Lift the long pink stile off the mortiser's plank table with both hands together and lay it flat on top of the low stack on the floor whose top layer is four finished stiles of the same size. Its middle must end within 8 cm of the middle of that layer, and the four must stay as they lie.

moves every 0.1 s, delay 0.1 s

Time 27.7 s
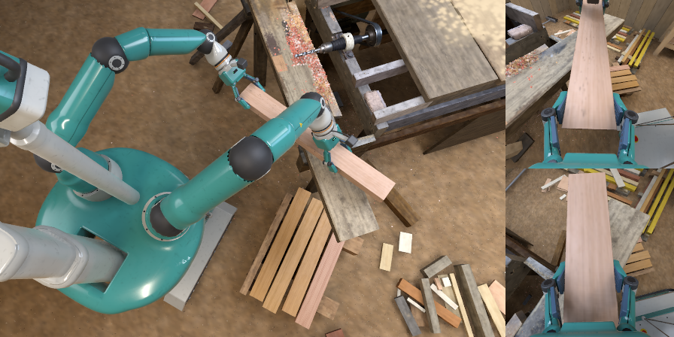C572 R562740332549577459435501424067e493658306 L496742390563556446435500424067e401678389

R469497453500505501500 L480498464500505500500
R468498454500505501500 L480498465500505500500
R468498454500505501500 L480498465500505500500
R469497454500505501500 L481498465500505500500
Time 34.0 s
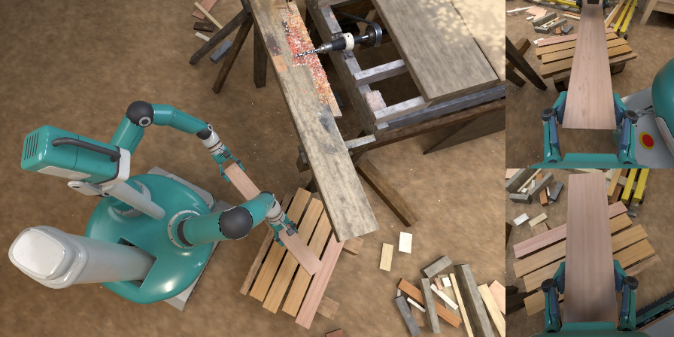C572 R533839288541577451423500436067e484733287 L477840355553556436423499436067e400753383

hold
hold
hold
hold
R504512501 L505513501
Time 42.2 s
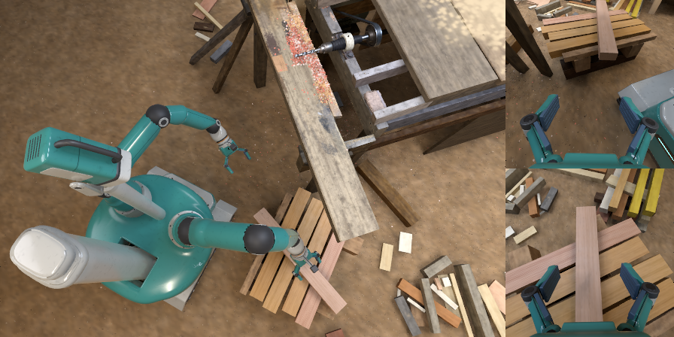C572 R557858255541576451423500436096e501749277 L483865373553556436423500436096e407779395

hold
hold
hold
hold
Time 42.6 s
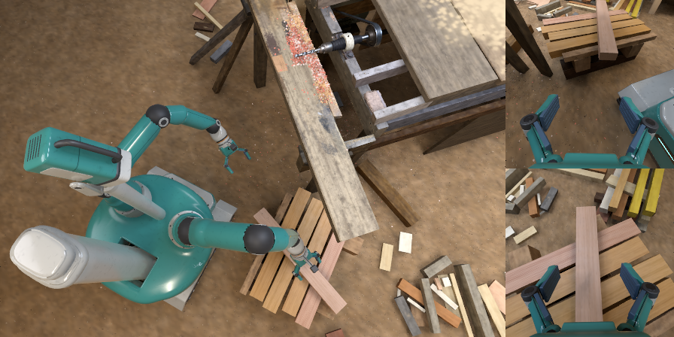C572 R557858255541576451423500436096e501749277 L483865373553556436423500436096e407779395

done
